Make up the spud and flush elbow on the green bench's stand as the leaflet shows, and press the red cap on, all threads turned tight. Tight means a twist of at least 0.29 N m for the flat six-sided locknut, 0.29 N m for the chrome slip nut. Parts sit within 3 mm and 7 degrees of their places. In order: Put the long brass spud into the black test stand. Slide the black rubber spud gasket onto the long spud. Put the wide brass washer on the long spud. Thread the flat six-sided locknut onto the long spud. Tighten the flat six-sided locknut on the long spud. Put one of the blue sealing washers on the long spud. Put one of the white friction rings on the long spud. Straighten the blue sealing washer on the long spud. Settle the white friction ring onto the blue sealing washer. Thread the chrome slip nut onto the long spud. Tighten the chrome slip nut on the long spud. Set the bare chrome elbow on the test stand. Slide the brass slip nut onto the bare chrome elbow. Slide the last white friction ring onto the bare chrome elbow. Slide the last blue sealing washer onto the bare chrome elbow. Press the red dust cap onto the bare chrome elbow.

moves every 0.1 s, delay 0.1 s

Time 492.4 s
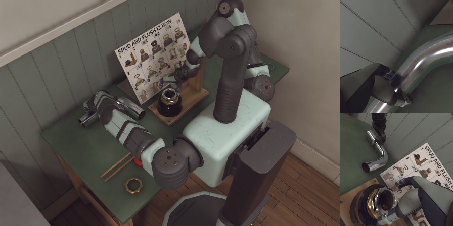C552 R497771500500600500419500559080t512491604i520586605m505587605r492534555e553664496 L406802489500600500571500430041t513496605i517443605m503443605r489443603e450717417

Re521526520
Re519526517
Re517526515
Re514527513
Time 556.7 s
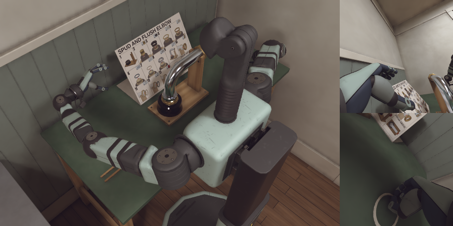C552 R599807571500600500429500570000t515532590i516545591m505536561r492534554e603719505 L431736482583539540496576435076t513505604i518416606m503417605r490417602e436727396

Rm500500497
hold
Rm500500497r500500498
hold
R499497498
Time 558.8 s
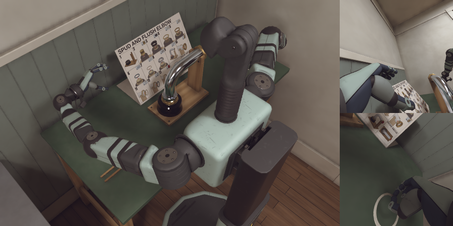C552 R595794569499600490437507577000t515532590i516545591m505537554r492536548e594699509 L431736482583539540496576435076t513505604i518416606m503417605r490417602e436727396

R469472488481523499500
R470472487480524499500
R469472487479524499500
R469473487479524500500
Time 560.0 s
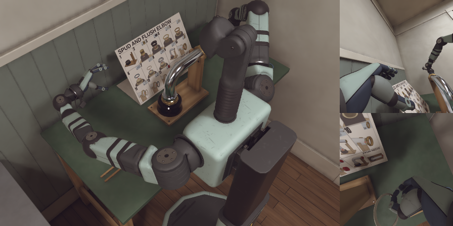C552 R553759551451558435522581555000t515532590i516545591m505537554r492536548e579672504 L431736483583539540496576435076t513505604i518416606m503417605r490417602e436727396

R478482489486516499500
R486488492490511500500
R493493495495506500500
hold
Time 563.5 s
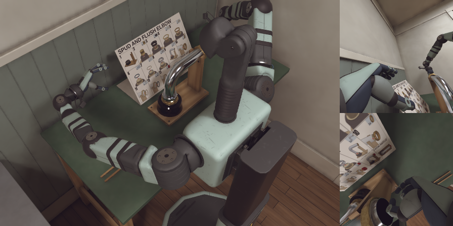C552 R539753543438546437532589533008t515525591i515554592m505537561r492533555e579668502 L431736483583539540496576435076t513505604i518416606m503417605r490417602e436727396

hold
R502499500
R504499502
R507499505
R510499508
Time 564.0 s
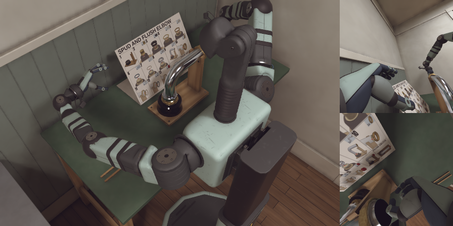C552 R541753544438546437532589533008t515525591i515554592m505537562r492533555e580669503 L431736482583539540496576435076t513505604i518416606m503417605r490417602e436727396

R511499509
R510499509
R508499506
hold
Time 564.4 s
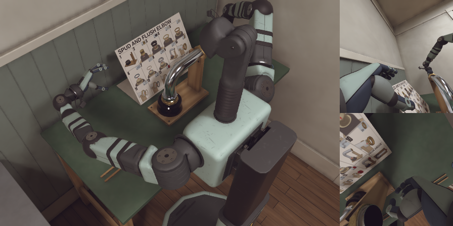C552 R545753548438546437532589533008t515525591i515554592m505537562r492533555e581672504 L431736483583539540496576435076t513505604i518416606m503417605r490417602e436727396

hold
hold
hold
hold
R507502502502498499500
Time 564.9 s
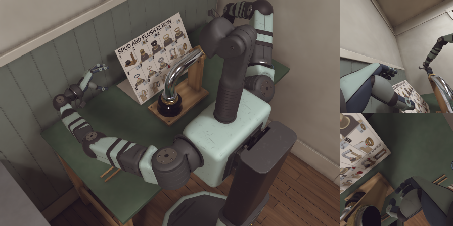C552 R545753548438546437532589533008t515525591i515554592m505537562r492533555e581672504 L431736482583539540496576435076t513505604i518416606m503417605r490417602e436727396

R516506505505497497500
R526511508508496495500
R534514511511495494500
R539516513513494493500
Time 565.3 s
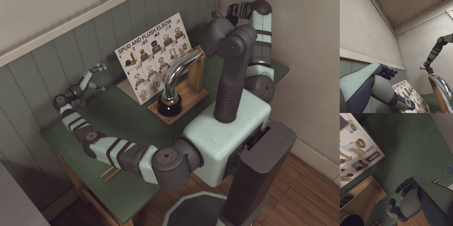C552 R554757552443555438535584542008t515525591i515554592m505537562r492533555e581673505 L431736483583539540496576435076t513505604i518416606m503417605r490417602e436727396

R541518513513493493500
R542519514513493493500
R542519514514494493500
R542518514514494492500
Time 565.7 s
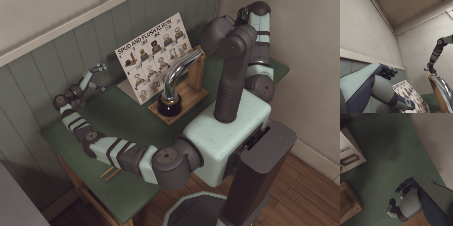C552 R572766559456571445538570561008t515525591i515554592m505537562r492533555e580675506 L431736482583539540496576435076t513505604i518416606m503417605r490417602e436727396

R542518514514494492500
R542518514514493492500
R542519513514493492500e503517506
R541519513514494493500e506519506
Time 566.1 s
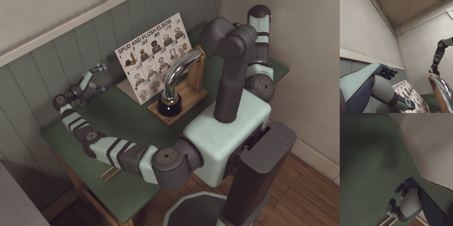C552 R591775566470586458538551577008t515525591i515554592m505537562r492533555e582680507 L431736482583539540496576435076t513505604i518416606m503417605r490417602e436727396

R542519514514494493500
R543519514514494492500
R542519513514493492500
R541519513514493493500
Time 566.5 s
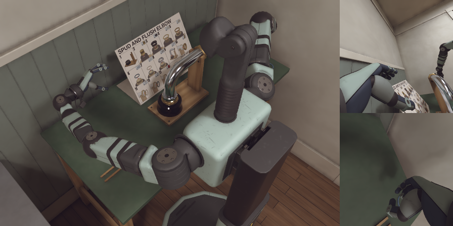C552 R612785574485596477534527590008t515525591i515554592m505537562r492533555e589691510 L431736483583539540496576435076t513505604i518416606m503417605r490417602e436727396

R541519513514494493500
R538518512513494493500
R535517511512495494500
R527512508509496495500
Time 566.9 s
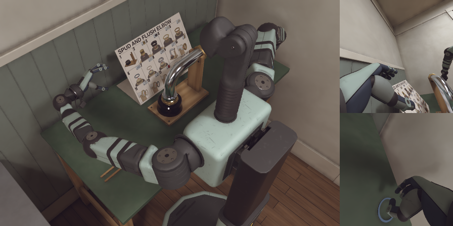C552 R628793580496600492528509596008t515525591i515554592m505537562r492533555e596701509 L431736482583539540496576435076t513505604i518416606m503417605r490417602e436727396

R518507505506497497500
R508502502
hold
hold
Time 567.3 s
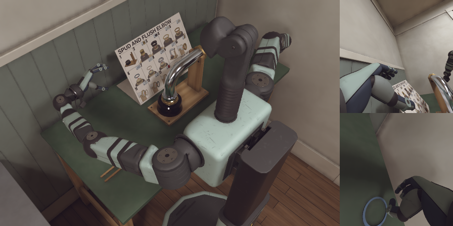C552 R635796583499600499525501597008t515525591i515554592m505537562r492533555e602710507 L431736482583539540496576435076t513505604i518416606m503417605r490417602e436727396

hold
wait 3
R499498498
hold
hold
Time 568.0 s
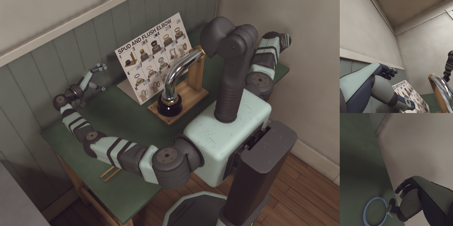C552 R634796583499600499525501597008t515525591i515554592m505537562r492533555e601710507 L431736482583539540496576435076t513505604i518416606m503417605r490417602e436727396

hold
R499508498501500499500
R499517497
R499518497
R500516498500501500500
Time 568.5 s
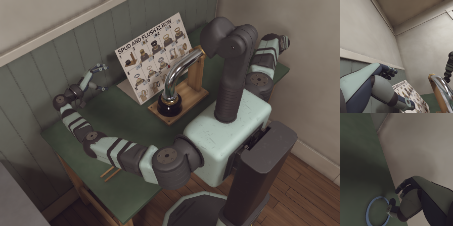C552 R634801583500600500525500597008t515525591i515554592m505537562r492533555e601715506 L431736482583539540496576435076t513505604i518416606m503417605r490417602e436727396

R500514498
R500511498
R499505498
hold
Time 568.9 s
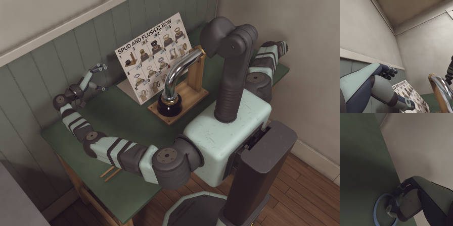C552 R634807583500600500526500597008t515525591i515554592m505537562r492533555e602721505 L431736482583539540496576435076t513505604i518416606m503417605r490417602e436727396

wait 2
Rt500503500i500497501
Rt500505500i500496501
Ri500496501
Ri500496500
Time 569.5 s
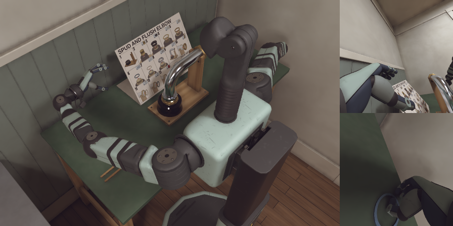C552 R634807583500600500526500597005t515527590i515552591m505537562r492533555e602722505 L431736482583539540496576435076t513505604i518416606m503417605r490417602e436727396

R500500497i501495500
Rt500502500
Rt500503500i501496501
Rt500503500i500496500
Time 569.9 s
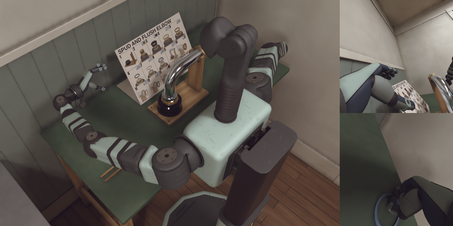C552 R634807583500600500526500597000t515530590i516547591m505537562r492533555e602722505 L431736482583539540496576435076t513505604i518416606m503417605r490417602e436727396

Rt500504500i500496500
Rt500500499i500499500
Rt500503498i500498499m500500498r500501499
Ri501497498m500500497r500500497
Rt501504498
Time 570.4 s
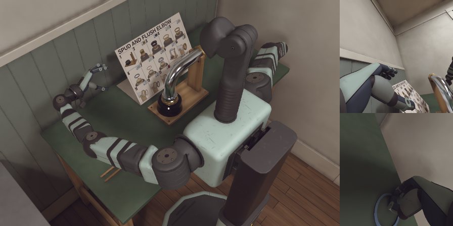C552 R634807583500600500526500597000t514531590i516544591m505537561r492534554e602722505 L431736482583539540496576435076t513505604i518416606m503417605r490417602e436727396

Rm500500497r500500498
Rr500500498
Rm500500497r500500498
Rr500500498
R499498498
R499495498m500500498r500501498
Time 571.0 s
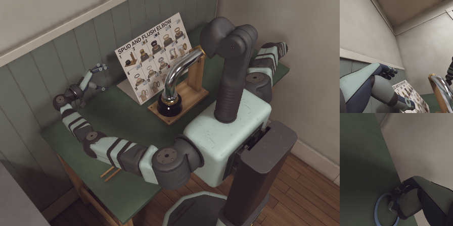C552 R634807583500600500526500597000t515532590i517545591m506537556r492534550e602722505 L431736482583539540496576435076t513505604i518416606m503417605r490417602e436727396

R499492498
R500491498
R500488498
R500484498
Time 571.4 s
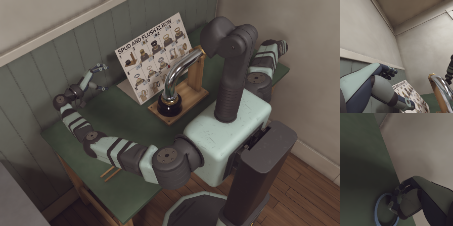C552 R634805583500600500526500597000t515532590i517545591m506537554r492535548e602717506 L431736482583539540496576435076t513505604i518416606m503417605r490417602e436727396

R500482498
R499483498
R499487499
R500493499
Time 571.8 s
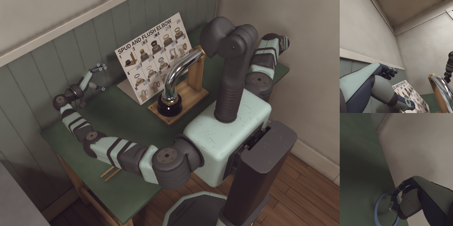C552 R634798583500600500526500597000t515532590i517545591m506537554r492535548e601710507 L431736482583539540496576435076t513505604i518416606m503417605r490417602e436727396

hold
hold
hold
hold
R492495495498501501500
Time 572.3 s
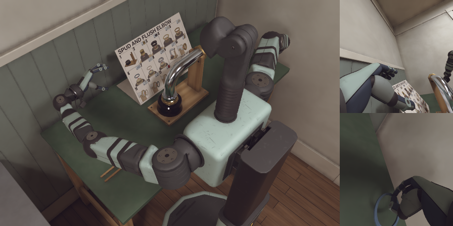C552 R634797583500600500526500597000t515532590i517545591m506537554r492535548e601710507 L431736483583539540496576435076t513505604i518416606m503417605r490417602e436727396

R483490492495502503500
R472484489491504505500
R465481486488505506500
R460478484487506507500
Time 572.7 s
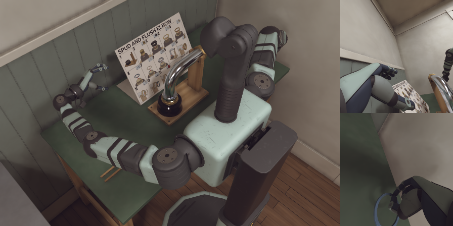C552 R627794580496600492529509595000t515532590i517545591m506537554r492535548e597702509 L431736482583539540496576435076t513505604i518416606m503417605r490417602e436727396

R458477482486507508500
R457477482485507509500
R458478483485506508500
R457478483485506508500
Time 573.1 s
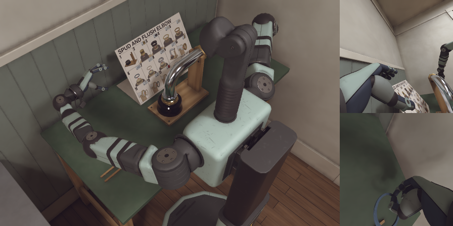C552 R606784571480594471535534587000t515532590i517545591m506537554r492535548e587686509 L431736482583539540496576435076t513505604i518416606m503417605r490417602e436727396

R457478483485506508500
R457478482485506508500
R458479482485506509500
R457479483485506509500
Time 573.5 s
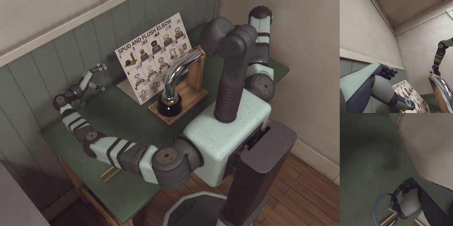C552 R587774564466582454537557573000t515532590i517545591m506537554r492535548e583679507 L431736483583539540496576435076t513505604i518416606m503417605r490417602e436727396

R458479483485506508500
R457478482485506508500
R458479482485506508500
R457479482485506509500
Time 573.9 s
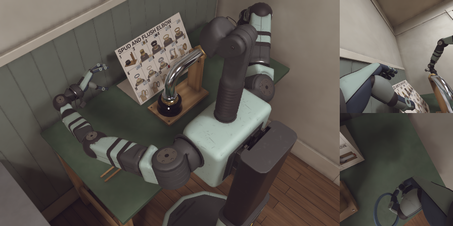C552 R570766557454567442535574557000t515532590i517545591m506537554r492535548e582676506 L431736483583539540496576435076t513505604i518416606m503417605r490417602e436727396

R458480482486507509500
R460481482486506508500
R464482483488505507500
R473486487491504505500
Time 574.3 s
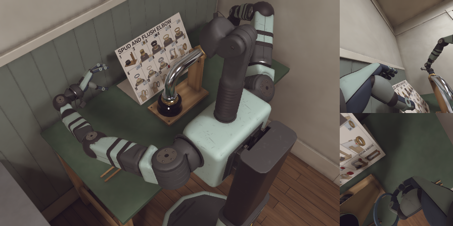C552 R551757550441547435529588537000t515532590i517545591m506537554r492535548e583675505 L431736483583539540496576435076t513505604i518416606m503417605r490417602e436727396

R482490491494503504500
R492495495
R498498498499500501500
hold
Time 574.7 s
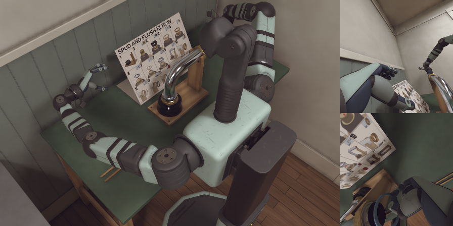C552 R543752546435537433526593526000t515532590i517545591m506537554r492535548e584675505 L431736483583539540496576435076t513505604i518416606m503417605r490417602e436727396

hold
R500499498
hold
hold
R496499494501501499500
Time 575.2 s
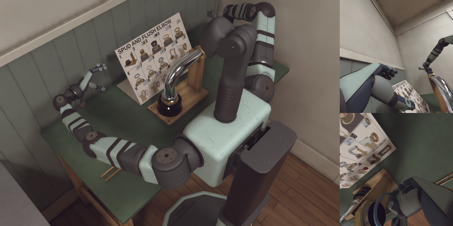C552 R543752546435536433525593526000t515532590i517545591m506537554r492535548e584676506 L431736482583539540496576435076t513505604i518416606m503417605r490417602e436727396

R492499490
R492498490501501499500
R494499491
R495499492
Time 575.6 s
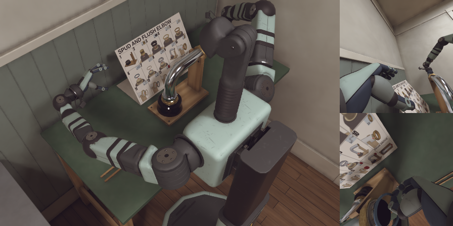C552 R540752544435538434527593527000t515532590i517545591m506537554r492535548e584673504 L431736482583539540496576435076t513505604i518416606m503417605r490417602e436727396

R495499493
R496500495
R498501497
hold
